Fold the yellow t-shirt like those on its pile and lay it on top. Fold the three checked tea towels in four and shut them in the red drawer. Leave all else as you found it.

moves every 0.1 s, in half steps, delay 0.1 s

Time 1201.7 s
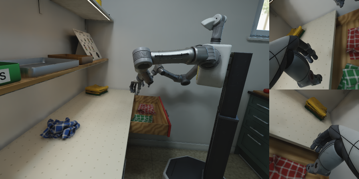C515 R533591632498600500404498529041t514522635i524579635m506580636r489580631e639572646 L505592562496600505553506416042t514478634i525420635m507420635r488419632e510511455

R495462480498492496500 L457460458496472495500
R496466482499494498500 L464464464496476495500
R500474485502494499500 L474472472497482497500
R500480491 L484480483497488499500
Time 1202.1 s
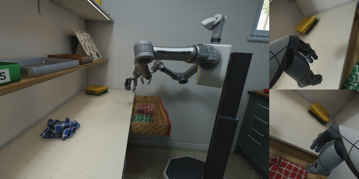C515 R532583627500600500403500523041t514522635i524579635m506580636r489580631e634568648 L495584553500600501570501428042t514478634i525420635m507420635r488420632e511503449

R501490497 L491490491497494499500
hold
hold
hold
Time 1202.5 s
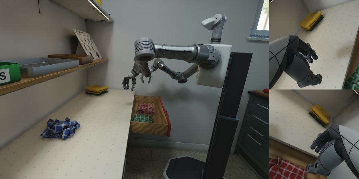C515 R532581626500600501402500522041t514522635i524579635m506580636r489580631e632567648 L493581550501600500574499432042t514478634i525420635m507420635r488420632e511501448

hold
hold
B502505504
B505514512
B507525521
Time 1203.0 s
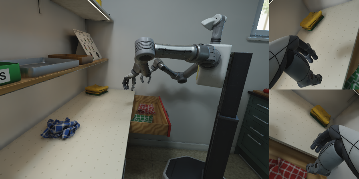C515 R530581625500600500402500521041t514522635i524579635m506580636r489580631e631567648 L492581549500600499574499433042t514478634i525420635m507420635r488420632e511501447

R495498489 B510535529
B512544536
B514552542
B516558547
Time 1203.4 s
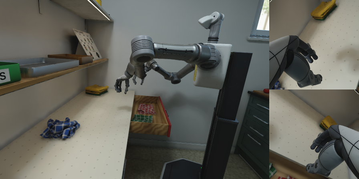C515 R509581599500600500401500511041t514522635i524579635m506580636r489580631e610567634 L478582520501600500580499440042t514478634i525420635m507420635r488420632e508501425

R504496498500500500500 B517561550
B517564553
B516565554
B516563552
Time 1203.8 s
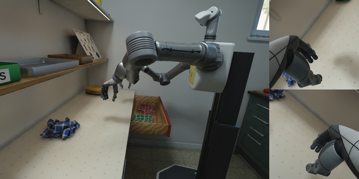C515 R480581556500600500400500496041t514522635i524579635m506580636r489580631e576567607 L461581473501600500588499453042t514478634i525420635m507420635r488420632e505501384

B516560550
B515555546
B513549541
B511541534
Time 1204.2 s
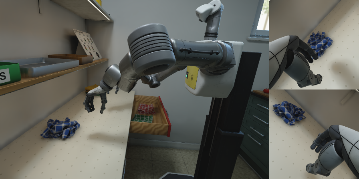C515 R459581510500600501402500482041t514522635i524579635m506580636r489580631e546567574 L453582425501600501594499467042t514478634i525420635m507420635r488420632e510501343

B509532526
B507522518
B504511509
hold
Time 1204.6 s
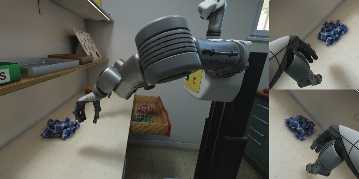C515 R452581486500600501403500475041t514522635i524579635m506580636r489580631e532567554 L451581401501600501596499473042t514478634i525420635m507420635r488420632e514501321

hold
hold
hold
hold
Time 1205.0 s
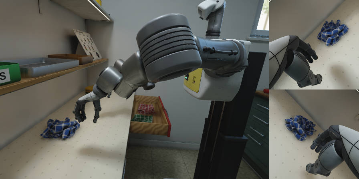C515 R452581488500600500403500475041t514522635i524579635m506580636r489580631e531567553 L451581403501600500596499474042t514478634i525420635m507420635r488420632e514501320

hold
hold
hold
R496506500499498503500t501505500i500498500m500497500r500498500 L494504507502500504500t500499500i500502500m500502500r500503500
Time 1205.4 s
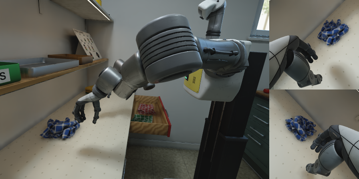C515 R451581487500600500403500475041t514522635i524579635m506580636r489580631e531567553 L451581402501600500596499474042t514478634i525420635m507420635r488420632e514501320

R488514497498498505500t501508500i500495500m500494500r500494500 L486514513501500506500t501495500i500506500m500506500r500506500
R478524495497496508500t502511500i500492500m500491500r500491500 L480524520501502508500t501492500i500509500m500509500r500509500
R473530495496496511500t502511500i500490500m500489500r500490500 L471530524503502512500t502490500i500510500m500510500r500510500
R469534494495496513500t501505500i500489500m500494500r500493500 L467534528504502514500t502490501i500511500m500507500r500506500
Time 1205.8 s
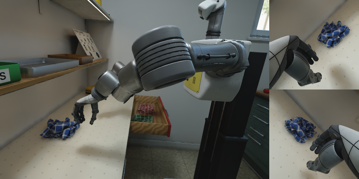C515 R447585486496600499404496472025t515531635i524573635m506573636r489573631e532569552 L447585405496600501596504473028t515472634i525427635m507428635r488428632e513505322

R466536493495494513500t501504500i500495500m500494500r500495500 L466536531505502515500t501492501i500505500m500505500r500506500
R465538492495494513500t500501500i500499500m500499500r500496500 L467536533506502517500t500498500i500504500m500504500
R465538492496494515500t501506498i500499499m500497499r500497500 L466538531506500517500t500499500m500501500
R465538492494494516500t500501500i500498500 L464538532505500515500t500495498i499505499m500502499e489560534
